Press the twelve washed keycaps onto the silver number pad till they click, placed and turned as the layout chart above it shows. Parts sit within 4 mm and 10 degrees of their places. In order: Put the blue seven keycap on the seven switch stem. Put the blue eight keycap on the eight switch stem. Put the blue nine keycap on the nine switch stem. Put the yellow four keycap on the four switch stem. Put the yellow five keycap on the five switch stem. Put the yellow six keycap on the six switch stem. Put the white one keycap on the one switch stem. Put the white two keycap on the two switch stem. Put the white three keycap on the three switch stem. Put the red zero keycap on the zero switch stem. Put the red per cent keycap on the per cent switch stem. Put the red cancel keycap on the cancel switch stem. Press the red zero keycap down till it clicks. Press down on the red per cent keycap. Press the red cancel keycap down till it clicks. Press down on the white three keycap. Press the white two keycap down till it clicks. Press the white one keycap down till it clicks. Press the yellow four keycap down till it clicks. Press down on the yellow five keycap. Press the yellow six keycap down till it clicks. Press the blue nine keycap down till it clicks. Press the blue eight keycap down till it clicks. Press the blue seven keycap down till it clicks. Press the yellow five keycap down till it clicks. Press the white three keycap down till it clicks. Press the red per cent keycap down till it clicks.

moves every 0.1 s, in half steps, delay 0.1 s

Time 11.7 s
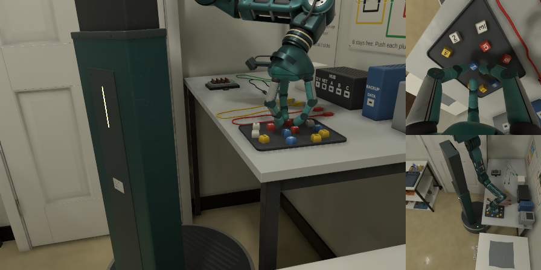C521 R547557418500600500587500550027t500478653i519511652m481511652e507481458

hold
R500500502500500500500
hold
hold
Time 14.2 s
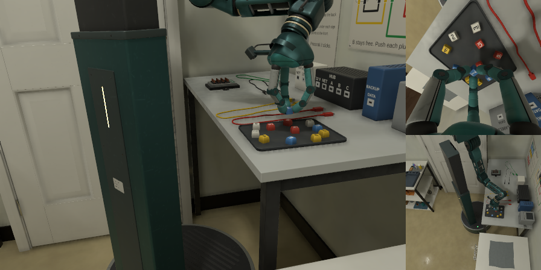C521 R548548423504600498585498552015t500485653i514508652m486508653e502483462

R519504576495498483500
R526506593498502476500
R529506613502512473500
R532508628509522470500
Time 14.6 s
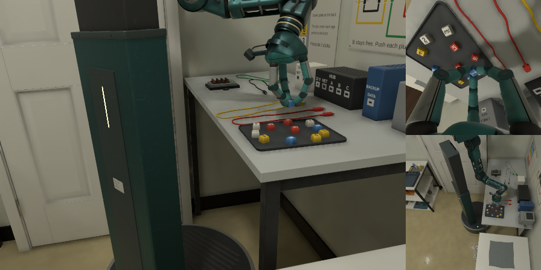C521 R554549441518598496585487550015t500485653i514508652m486508653e494485469

R532508643517536471500
R526506652526548473500
R507504661534558482500
R486500667537564494500
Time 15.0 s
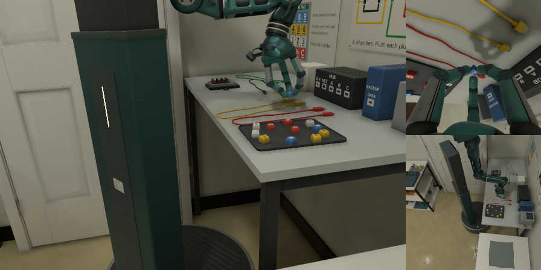C521 R559550472535594500592465519015t500485653i514508652m486508653e489485472

R457498663536564510500
R435496657532560523500
R416494642522552533500
R410492629515544538500
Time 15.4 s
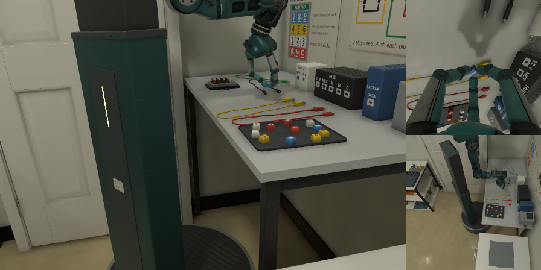C521 R547550504525597505594477473015t500485653i514508652m486508653e487485473

R412492616506538535500
R421492611501534530500
R435494608498534525500
R446496611499534518500
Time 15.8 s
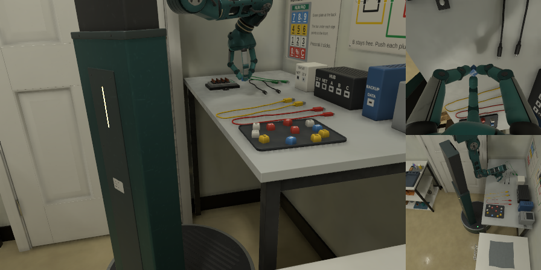C521 R530548527505600502586496449015t500485653i514508652m486508653e490485477

R458496615500538510500
R467498619499542506500
R474498620501544504500
R477500617502542502500i497499499
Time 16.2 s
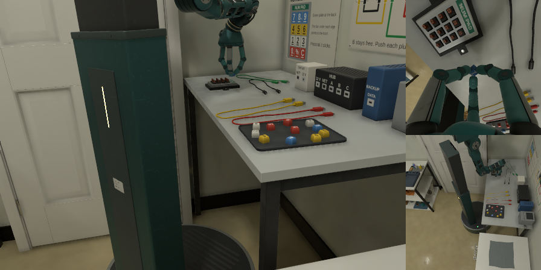C521 R522548550500600499569499428015t500485653i514508652m486508653e494483486

R483502602504540499500
R486506584504534499500
R490512561502526500500
R495516541502520500500
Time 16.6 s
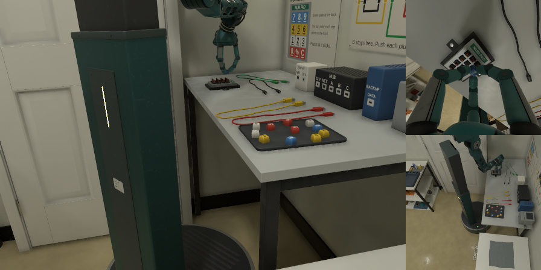C521 R518549568500600499550499413015t500485653i514508652m486508653e496481496

R498514525502512500500
R500508512
R501506504
hold
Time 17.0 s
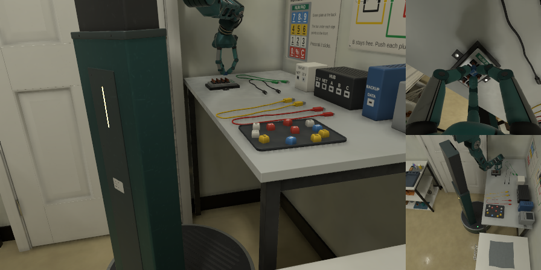C521 R518552571500600500545500411015t500485653i514508652m486508653e497480498

R502506500
R502506500
R500506500
hold
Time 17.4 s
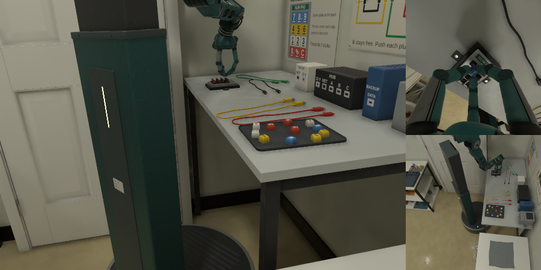C521 R518553571500600500545500411015t500485653i514508652m486508653e497480498

R500502500
hold
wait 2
R501500504500502500500
R503500506
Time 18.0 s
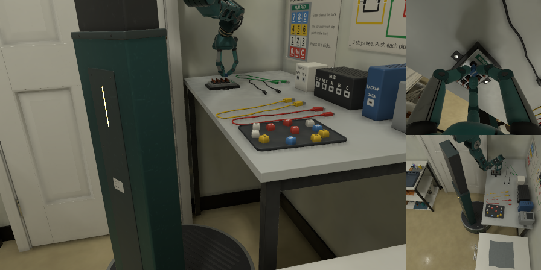C521 R518553571500600500545500411015t500485653i514508652m486508653e497480498

R503500506500502500500
hold
hold
Ri496499498m505498497
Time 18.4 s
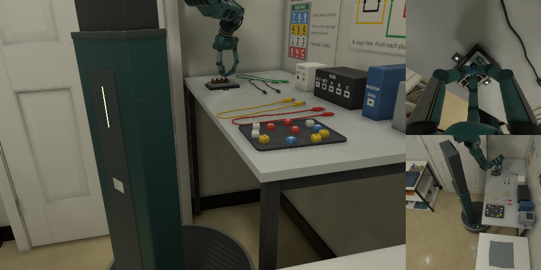C521 R519553572500600500544500410015t500485653i514508652m486508653e497480499

hold
hold
R498504498
R498508498t500502499i497499499m504498499
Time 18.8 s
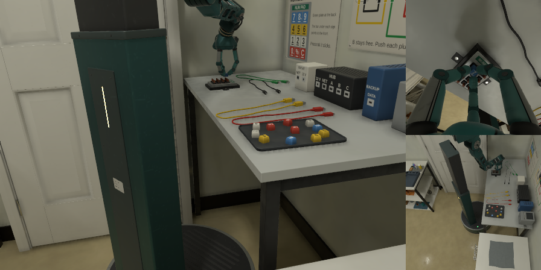C521 R519553572500600500544500410015t500485653i514508652m486508652e497480499

R498510498t500501500i499500500m501499500
R500508500t500499500i501500500m499500500
Ri501501500
Rt500498500i502501500m498501500
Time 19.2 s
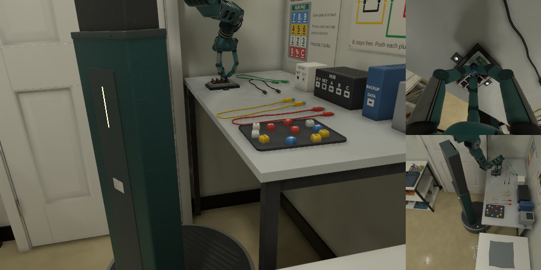C521 R518555572500600500544500410017t500484653i515509653m485509653e497479499

Rt500497500i502501500m498501500
Rt500498500
R500492500t500496500i503501500m497502500
R500482498m498501500
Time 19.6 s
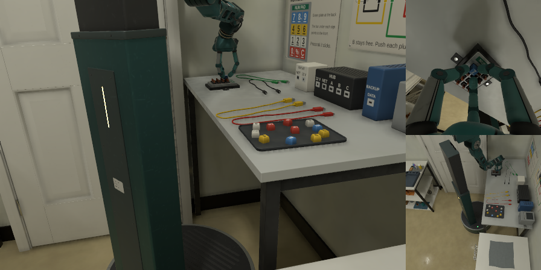C521 R518555572500600500544500410021t500481653i517510652m483510652e497480499

R501474494
R504472485500502500500
R511476470500504500500
R516482453500506500500
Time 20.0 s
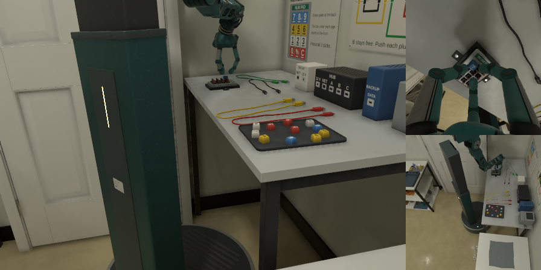C521 R519550570500600500544500410026t500479653i519511653m482511652e496481495

R523490431500506500500
R530496412500508500500
R537500392498510500500
R541502380498512500500m499500500
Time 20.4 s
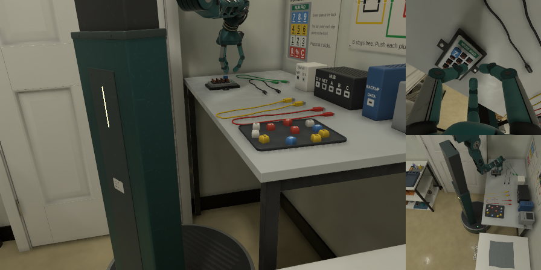C521 R524548555500600501539501408026t500479653i519511653m482511652e492484483

R542502373498514500500
R541502371498514498500
R543500371498514498500
R543500371498512498500
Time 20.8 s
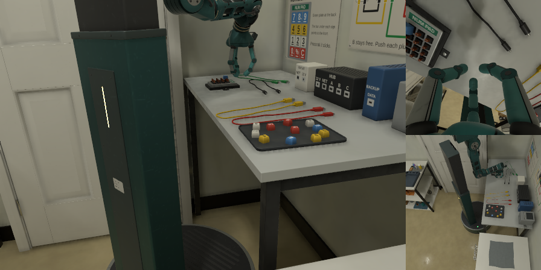C521 R532548529500600501530501405027t500479653i519511653m481511653e484485472

R545502371498512500500
R545502371498514500500
R545502371498514500500
R545502369498514498500
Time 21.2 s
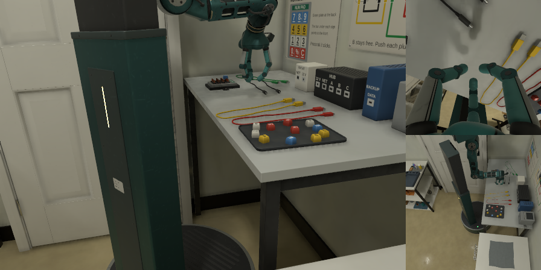C521 R541548502499600501520502402027t500479653i519511653m481511653e481485471

R545500369496512499500
R545500371496512501500
R547500370496514501500
R547502368498514500500
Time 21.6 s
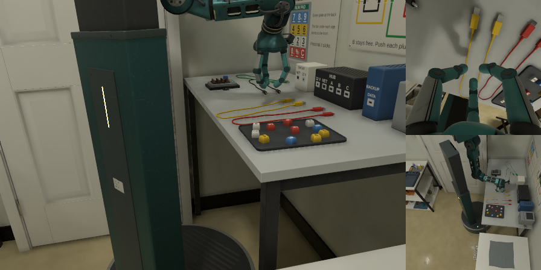C521 R550548476500600501511501401027t500479653i519511653m481511653e489485470

R547500368498512500500
R545500369496512501500
R543500373496514501500
R541502382498512500500
